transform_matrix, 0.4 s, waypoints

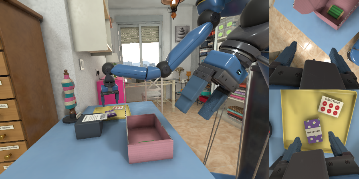R 652 -390 88, 3 -26 -97, -99 -13 1, 78. L 499 175 215, 49 -21 -85, -86 -28 -43, 94. Base. Camera 702 398 325, -26 -94 -20, -96 28 -6
right matrix: 0.128 -0.991 0.026 0.652 -0.958 -0.131 -0.256 -0.390 0.258 0.008 -0.966 0.088; gripper: 0.078
left matrix: 0.150 -0.860 0.487 0.499 -0.936 -0.282 -0.209 0.175 0.317 -0.425 -0.848 0.215; gripper: 0.094
base: 0.000 0.000 0.000

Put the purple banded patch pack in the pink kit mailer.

right matrix: 0.129 -0.991 0.032 0.656 -0.958 -0.133 -0.255 -0.399 0.257 0.002 -0.966 0.019
left matrix: 0.150 -0.860 0.488 0.498 -0.936 -0.282 -0.209 0.174 0.317 -0.426 -0.847 0.215
